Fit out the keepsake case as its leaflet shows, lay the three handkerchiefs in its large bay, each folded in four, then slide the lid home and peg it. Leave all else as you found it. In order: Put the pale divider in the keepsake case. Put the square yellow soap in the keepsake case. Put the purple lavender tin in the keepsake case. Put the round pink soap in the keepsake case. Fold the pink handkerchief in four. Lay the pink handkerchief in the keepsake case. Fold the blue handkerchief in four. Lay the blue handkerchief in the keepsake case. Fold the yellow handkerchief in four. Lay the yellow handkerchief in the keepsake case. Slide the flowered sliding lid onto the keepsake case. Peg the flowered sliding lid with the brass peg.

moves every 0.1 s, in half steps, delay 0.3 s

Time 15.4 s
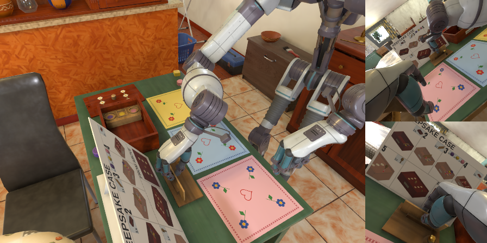C542 R493660362494600497410494456003t521546654i530569655m506569655e518632489 L577637351499600500595501532032t521478653i522405655m508445593e714579330

Rt502519494i499489496m500495498
hold
Ri499488496
Rt502516494m501494497
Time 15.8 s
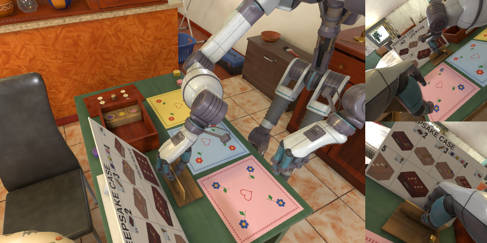C542 R493660362494600497410494456000t522548653i530568654m506569654e518632489 L577637351499600500595501532032t521478653i522405655m508445593e714579330

hold
hold
R500486500
R500470500
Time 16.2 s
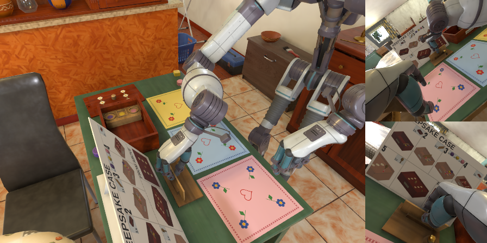C542 R493660362494600497410494456000t521548653i529568655m506568654e518632489 L577637351499600500595501532032t521478653i522405655m508445593e714579330

R497444503e483480495
R491428511e475474498
R474408531500496500500e463466515
R461406553501490498500e455466540
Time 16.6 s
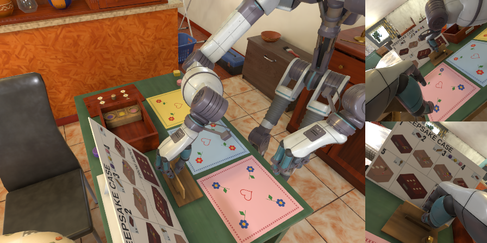C542 R493654362494600497410494456000t521548653i529567655m506568654e517630489 L577637351499600500595501532032t521478653i522405655m508445593e714579330

R439424579501472498500e444460587
R425456597503454499500e444458630
R416482610503438499500e449450661
R412494613501432498500e460442665
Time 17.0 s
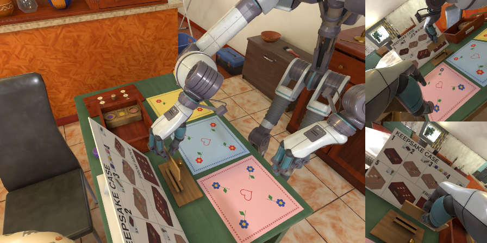C542 R488638369495600496412493452000t521548653i529567655m506568654e511625492 L577637351499600500595501532032t521478653i522405655m508445593e714579330

R411502615499430497500e467436657
R410500612499430497500
R413502611499432497500
R413498607499434497500
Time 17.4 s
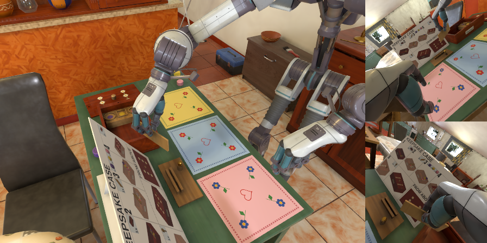C542 R472635390496600496440494420000t521548653i529567655m506568654e501615520 L577637352499600500595501532032t521478653i522405655m508445593e714579330

R413500607499436497500
R414500603499436497500
R422506593499450497500
R432514580501468498500
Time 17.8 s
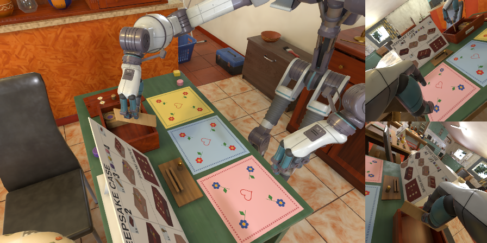C542 R455635411498600495483495402000t521548653i529567655m506568654e497602543 L577637351499600500595501532032t521478653i522405655m508445593e714579330

R451518560501486498500
R469514539
R485508520
R494504508502500501500t502517494m500495498
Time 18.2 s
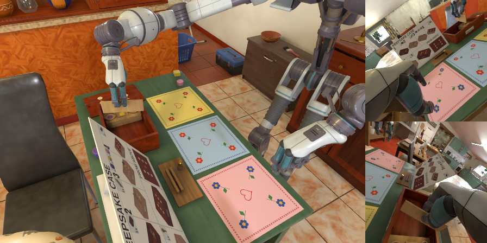C542 R441637429500600494514494401000t521548653i529567655m506568654e496597549 L577637351499600500595501532032t521478653i522405655m508445593e714579330

R499500502
hold
hold
R502504501499500497500
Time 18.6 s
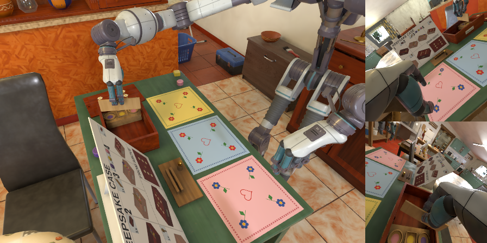C542 R438638433501600494515494401000t521548653i529567655m506568654e496597551 L577637351499600500595501532032t521478653i522405655m508445593e714579330

R503510503495500496500
R503518503
R501522503496500498500
R500520500498494499500
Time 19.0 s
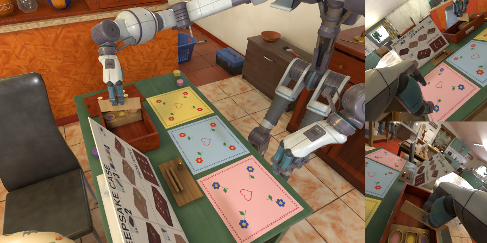C542 R438639433502600494515494401000t521548653i529567655m506568654e496597551 L577637351499600500595501532032t521478653i522405655m508445593e714579330

R500514500498488499500
R498508499500480500500
R498508499500474500500
R498508499502472501500
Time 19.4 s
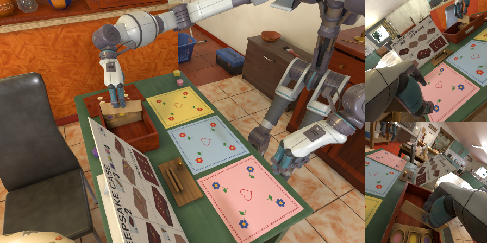C542 R438643433503600492517491402000t521548653i529567655m506568654e497599551 L577637352499600500595501532032t521478653i522405655m508445593e714579330

R500508500502474501500
R500504500500480500500
R499504502501488498500
hold
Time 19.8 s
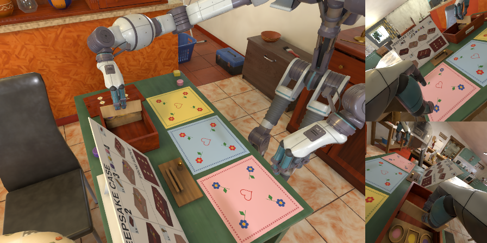C542 R439644433504600492534491406000t521548653i529567655m506568654e496600546 L577637351499600500595501532032t521478653i522405655m508445593e714579330

hold
hold
hold
R500502500498496499500
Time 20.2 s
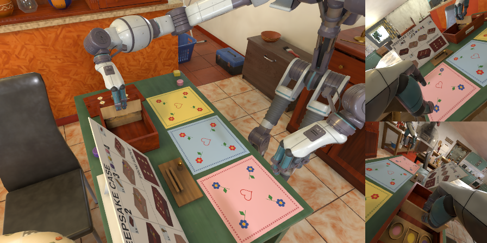C542 R438645434506600493541491409000t521548653i529567655m506568654e495600542 L577637351499600500595501532032t521478653i522405655m508445593e714579330

R500504500496494498500
R500508500496494498500
R500512500
R500512500
R500510500
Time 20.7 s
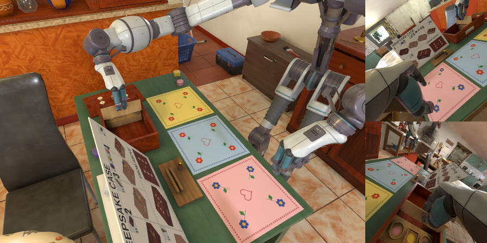C542 R439645433506599491543489410000t521548653i529567655m506568654e495600542 L577637351499600500595501532032t521478653i522405655m508445593e714579330

R500508500
R500508500
hold
hold
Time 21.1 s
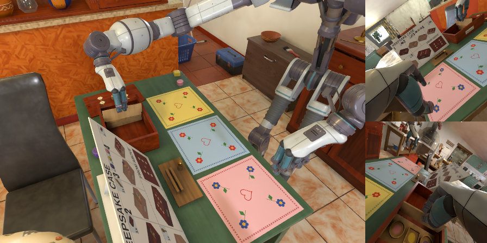C542 R439648433507599491544489411000t522548653i529568655m506568654e495601541 L577637351499600500595501532032t521478653i522405655m508445593e714579330

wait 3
R499500502
hold
R498502499501500498500
R497502497504500495500
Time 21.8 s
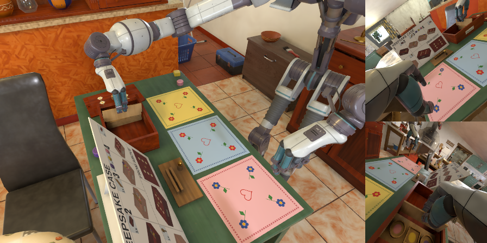C542 R439648433507599491544489411000t522548653i529568655m506568654e496602541 L577637351499600500595501532032t521478653i522405655m508445593e714579330

R495502496505500493500
R495500496505500493500
R499504497504500495500
R499506497
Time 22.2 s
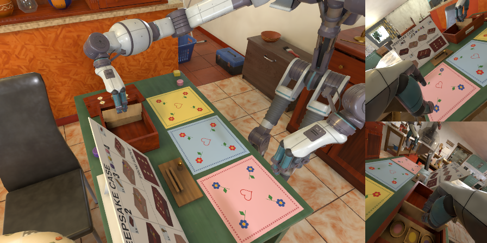C542 R438649433508599492544489411000t522548653i529568655m506568654e495602540 L577637352499600500595501532032t521478653i522405655m508445593e714579330

R498508499
R499508502
R499508502t501516494i500487494m500496498
hold
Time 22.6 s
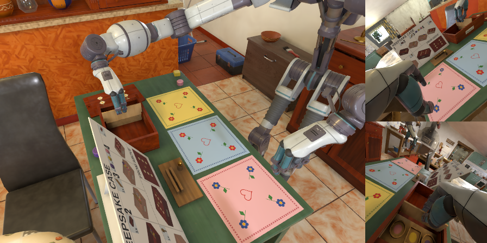C542 R438649433512599495543490410000t522548653i529568655m506568654e495601537 L577637351499600500595501532032t521478653i522405655m508445593e714579330

hold
hold
R500512500502500501500
R501526498501500503500
